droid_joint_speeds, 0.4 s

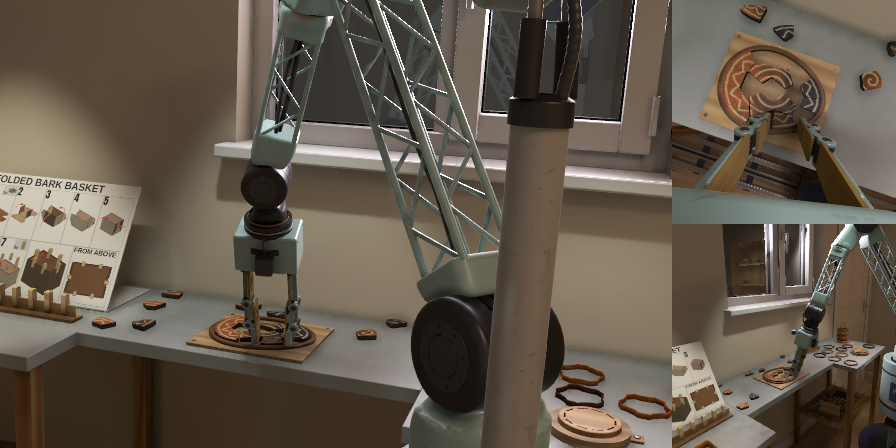R joints 39 30 128 -56 14 93, 500 -466 44, 6 -30 -95, -98 -20 0, 54. Torso joints 17. Base. Camera -63 946 586, 29 -93 -21, -95 -31 5

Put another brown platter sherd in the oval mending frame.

[0.00, -0.03, 0.00, 0.10, 0.02, -0.11, 0.71, 0.000, 0.000, 0.000, 0.000]
